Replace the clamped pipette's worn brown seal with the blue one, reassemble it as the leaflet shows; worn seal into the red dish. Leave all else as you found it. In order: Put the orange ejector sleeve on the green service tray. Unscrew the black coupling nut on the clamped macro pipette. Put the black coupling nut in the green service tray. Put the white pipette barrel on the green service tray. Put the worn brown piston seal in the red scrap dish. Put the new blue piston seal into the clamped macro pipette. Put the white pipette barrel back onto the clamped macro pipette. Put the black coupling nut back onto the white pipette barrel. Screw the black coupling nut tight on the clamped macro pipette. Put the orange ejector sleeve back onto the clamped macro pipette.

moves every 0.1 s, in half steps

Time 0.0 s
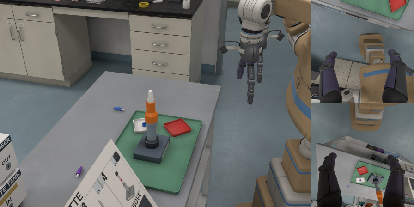C532 R585646543500600501501501400126t500426646i500574647e608577594 L563631484500600500499500600126t500575646i500426647e616573467

R502498500 L504498501
R502494500 L504494501e500496500
R504484501e488496496 L502484500e508484497
R504472501e482488498 L504472501e513470496
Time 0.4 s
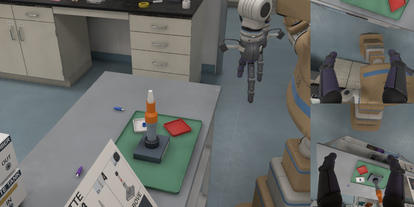C532 R585644543500600500501500400126t500426646i500574647e608576594 L563629484500600500499500600126t500575646i500426647e617572466

R504462501e484476496 L504460501e512458498
R502450500e493464493 L504448501e512452502
R502442500e503456490 L502440500e513452508
R502446500e505456495 L502446500e510454503
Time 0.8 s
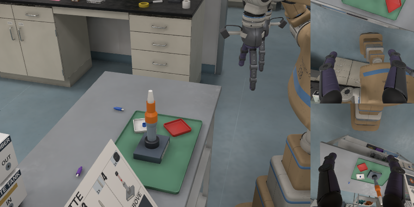C532 R585634543500600500501500400126t500426646i500574647e606569593 L563618484500600500499500600126t500575646i500426647e621562467

R504454503e500458498 L502454500e502456498
R502456502e500458498 L502454500e498458500
R502454500e502456498 L502452500e498458502
R502454500e502456498 L504454501e498458502
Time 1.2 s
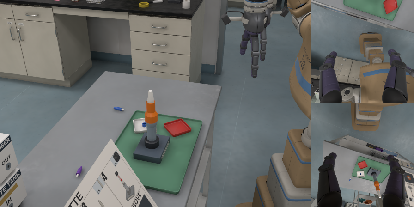C532 R585624543500600501501501400126t500426646i500574647e607559593 L563609484500600500499500600126t500575646i500426647e622552467

R504456501e500458498 L504456501e496460501
R504456501e498460498 L502456500e496460501
R502454500e498458498 L502456502e496460503
R502456500e500458498 L502456502e496460503
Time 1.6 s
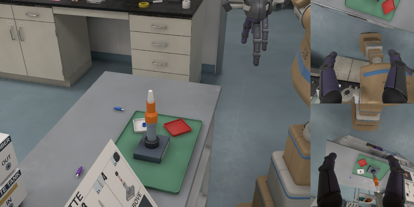C532 R585615543500600501501501400126t500426646i500574647e607550592 L563600484500600500499500600126t500575646i500426647e622543467

R502454500e500458498 L502454500e496460503
R504454503e500458498 L504454501e496460503
R504458501e498458500 L502458500e498456498
R504468501e490464503 L502468500e495458489
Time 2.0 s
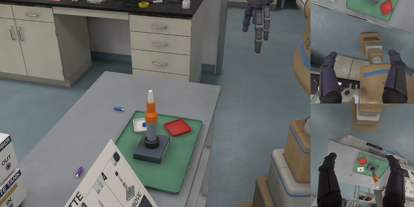C532 R585607543500600501501501400126t500426646i500574647e607541593 L563591484500600500499500600126t500575646i500426647e622534467

R502482500e490480503 L502482500e495474493
Le496492499
R502498502
hold
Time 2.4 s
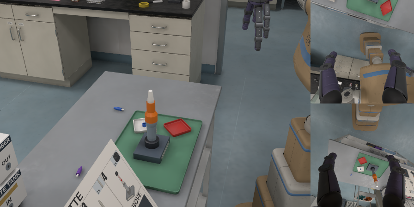C532 R585605543500600501501501400126t500426646i500574647e606538593 L562590484500600500499500600126t500575646i500426647e621530466

hold
hold
L504496501 B501502500
B505507501
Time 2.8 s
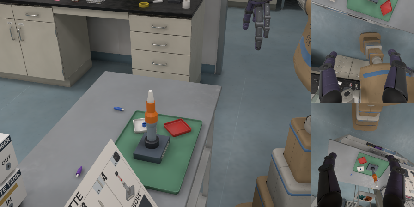C532 R585605543500600500501500400126t500426646i500574647e606538593 L562590484500600500499500600126t500575646i500426647e622530465

B511515502
B517523503
B522531504
B527538505
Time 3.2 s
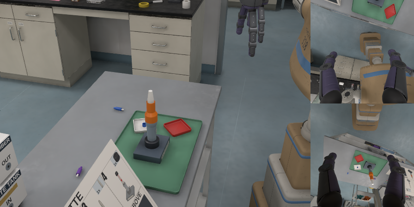C532 R576605531500600500502500400126t500426646i500574647e599539582 L555590472500600500498500600126t500575646i500426647e615531456

B531544505
B535549506
B538552507
B539555507
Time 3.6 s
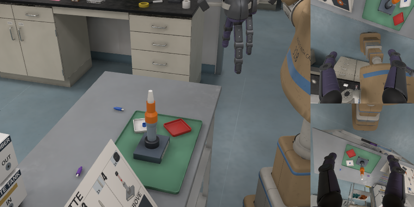C532 R562605508500600500504500400126t500426646i500574647e584538562 L541590449500600500496500600126t500575646i500426647e602530435

B540557507
B540556507
B540556507
B536551506
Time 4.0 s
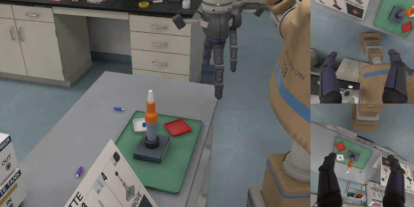C532 R545605482500600501506501400126t500426646i500574647e567538536 L526590422500600500494500600126t500575646i500426647e588530410

B534547506
B530541505
B526536504
B519527503
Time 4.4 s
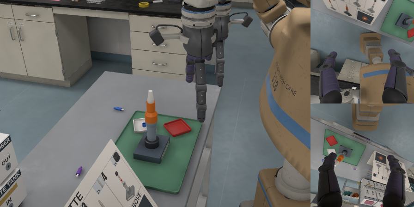C532 R534605463500600501507501400126t500426646i500574647e554538517 L516590404500600500493500600126t500575646i500426647e577530391

B514520503
B508511502
hold
hold
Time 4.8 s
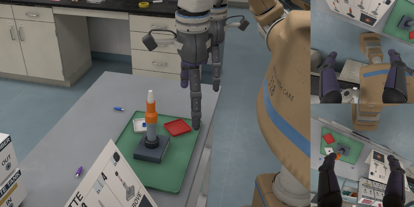C532 R532605459500600501507501400126t500426646i500574647e550538511 L514590399500600500492500600126t500575646i500426647e574530385

hold
hold
hold
hold
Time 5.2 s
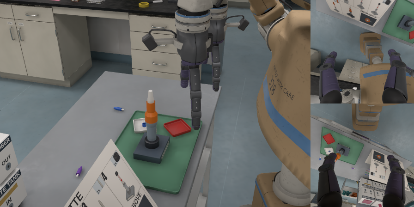C532 R532605459500600501507501400126t500426646i500574647e550538511 L513590399500600500492500600126t500575646i500426647e574530385

hold
hold
E493504
E471518
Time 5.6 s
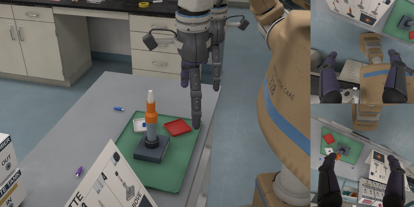C532 R532605459500600501507501400126t500426646i500574647e550538511 L514590400500600500492500600126t500575646i500426647e574530385

E439539
E409557
E394567
E399563
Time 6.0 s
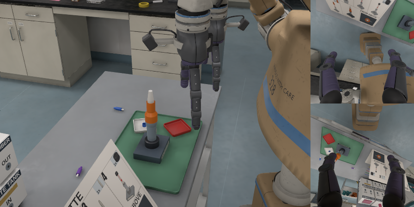C532 R532605459500600501507501400126t500426646i500574647e550538511 L514590400500600500492500600126t500575646i500426647e574530385

E425548
hold
hold
hold
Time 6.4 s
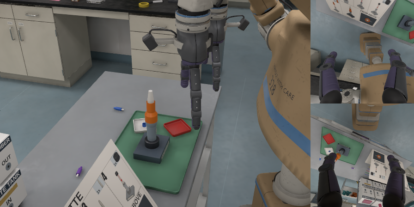C532 R532605459500600501507501400126t500426646i500574647e550538511 L514590400500600500492500600126t500575646i500426647e574530385

hold
hold
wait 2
R493514516500504500500t500512500i500488500e491504514
R480532532500508500500e484508535
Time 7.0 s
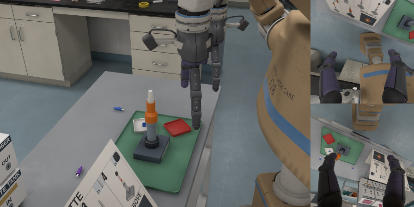C532 R531606460500600501506501400126t500428647i500571647e549539512 L514590399500600500492500600126t500575646i500426647e574530385

R470548549500512500500t500511499i500489499e481510549
R464560560500514500500t500507499i500490499e482512557
R461564565498516501500t500506500i500489500e476520559
R461564565498516501500t500506500i500488500e468530556
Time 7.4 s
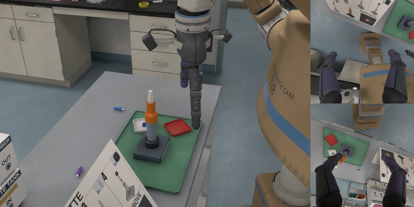C532 R523619472500600501497501400097t500442646i500555646e545541523 L514590400500600500492500600126t500575646i500426647e574530385

R461566565500518500500t500506500i500488500
R461564563500518500500t500507500i500488500
R461564563501516502500t500507500i500490500
R461564563501516502500t500508500i500495500
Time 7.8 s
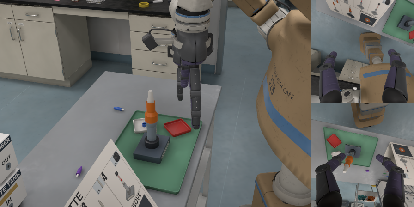C532 R514633485501600500484500401075t500450646i500542647e538550534 L514590400500600500492500600126t500575646i500426647e574530385

R461566565501516502500t500508500i500496500
R462562561501516502500t500508500i500498500
R469550551501514502500t500499500i500493499
R480534536501510502500t500513498i500476495
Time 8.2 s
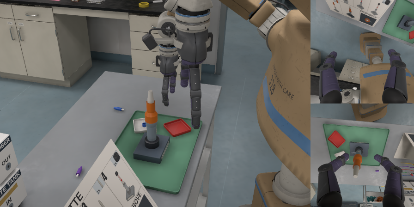C532 R506646498501600500473500404063t500458646i500537646e534558542 L514590400500600500492500600126t500575646i500426647e574530385

R490518519t500505500i500494500
Rt500503500i500507501
hold
R503496497500500500500i500509501
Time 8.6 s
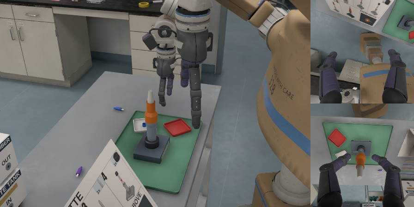C532 R504649501500600500471500404055t500463646i500535646e533560543 L514590400500600500492500600126t500575646i500426647e574530385

hold
R500500500t500505500i500495500
R490512506i500495500
R477528512t500501500i500499500
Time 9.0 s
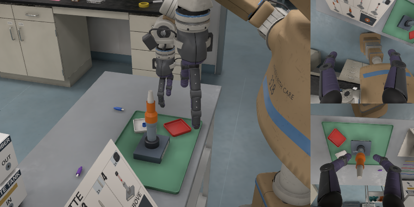C532 R503650501500600500471500404052t500466646i500534647e533561543 L514590400500600500492500600126t500575646i500426647e574530385

R462546517t500508499i500488498
R454552520t500501500i500499500
R458542519t500508499i500488498
R467528513t500498501i500503501
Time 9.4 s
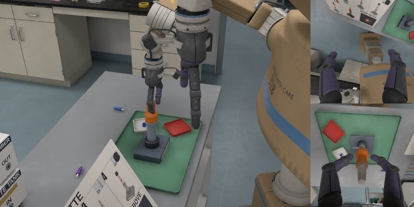C532 R494660505501600500471500404042t500470645i500529646e529568542 L513590400500600500492500600126t500575646i500426647e574530385

R481512507
Ri500506501
Rt500498500
hold
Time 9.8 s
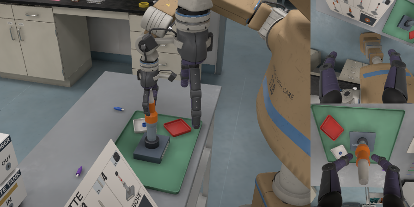C532 R491662506500600500471500404047t500468646i500531647e528570541 L514590400500600500492500600126t500575646i500426647e574530385

hold
hold
R503496497
R505494496
hold
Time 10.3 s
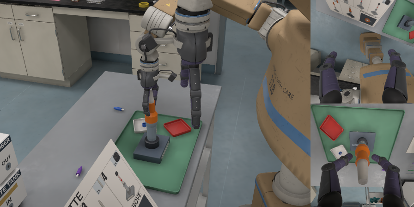C532 R491662506500600500471500404048t500467646i500532647e528570541 L514590400500600500492500600126t500575646i500426647e574530385

hold
hold
Rt500505500i500495500
hold
Rt500505500i500495500
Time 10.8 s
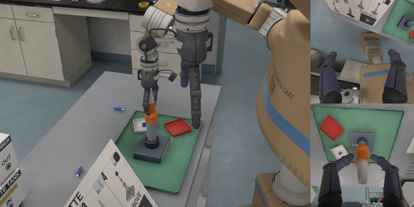C532 R492662506500600500471500404040t500471646i500528647e528569541 L514590400500600500492500600126t500575646i500426647e574530385

Rt500505500i500495500
Rt500505500i500495500
Rt500505500i500495500
Rt500505500i500495500
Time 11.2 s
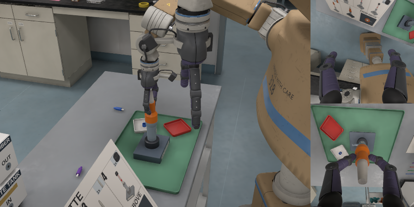C532 R492662506500600500471500404029t500477646i500523647e528569541 L514590400500600500492500600126t500575646i500426647e574530385

Rt500505500i500495500
Rt500501500i500499500
Rt500513495i500481493
Rt500526487i500463480
Rt500536479i500451466
R504494499t500534480i500453468
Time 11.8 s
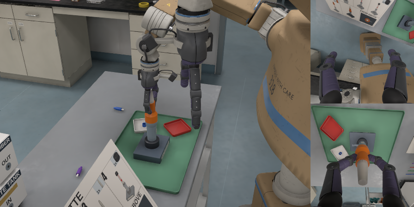C532 R492662506500600500471500404022t500481645i500520646e528570541 L514590400500600500492500600126t500575646i500426647e574530385

R502490499t500534481i500452468
R501486497
R501482497
R504484499t500529485i500457474
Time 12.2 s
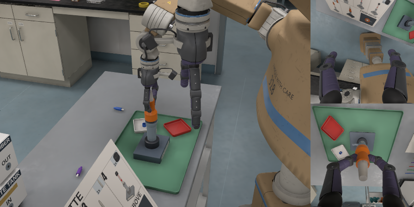C532 R492660506500600500471500404022t500481645i500520646e528569541 L514590400500600500492500600126t500575646i500426647e574530385

R502484499t500523489i500464481
R502486499t500518493i500472487
R504486499t500515495i500475490
R504488499
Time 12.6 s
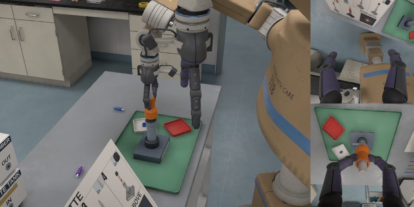C532 R492657506500600500471500404023t500480646i500520646e529567541 L514590400500600500492500600126t500575646i500426647e574530385

R504492499
hold
hold
R502472499
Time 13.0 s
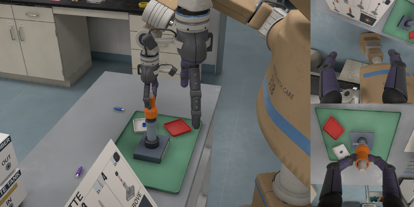C532 R492657506500600500471500404023t500480646i500520646e529567541 L514590400500600500492500600126t500575646i500426647e574530385

R502442499
R504420499
R504414499t500519492i500473488e523452482
R503410497t500523490i500468485
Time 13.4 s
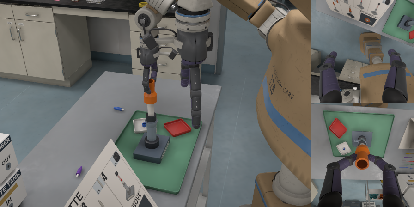C532 R492640506500600500471500404023t500480646i500520646e533559540 L514590400500600500492500600126t500575646i500426647e574530385

R503410497t500526488i500464481
R508426488t500529486i500460477e522462470
R514446477t500531483i500456473e521464466
R526470457e513476469
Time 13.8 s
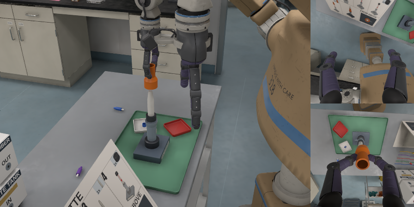C532 R493626503500600500471500404022t500481645i500520646e539550535 L514590400500600500492500600126t500575646i500426647e574530385

R537492442t500525488i500463480
R543516429t500518492i500471487
R545536424t500515494i500475490
R537562438
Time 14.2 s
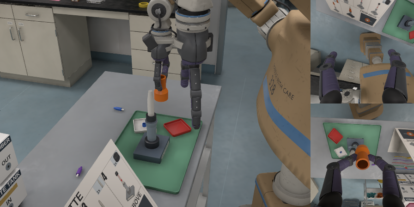C532 R502632488500600500471500404023t500481645i500520646e537550531 L514590400500600500492500600126t500575646i500426647e574530385

R528580457t500520492i500470486
R520596468t500523490i500465483
R516602476t500527487i500461478
R514606481t500530484i500457474
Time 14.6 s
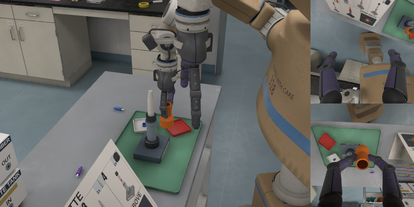C532 R505653482500600500471501404022t500481645i500520646e529561528 L514590400500600500492500600126t500575646i500426647e574530385

R514604481t500533482i500454470
R514606481t500534481i500452468
R514606481t500533481
R510606487e478568472
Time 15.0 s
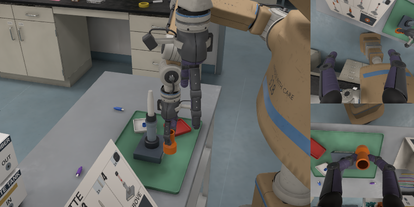C532 R508676478501600500471500404022t500482645i500520646e522576523 L514590400500600500492500600126t500575646i500426647e574530385

R506602493
R506586498
R504566500
R501544502
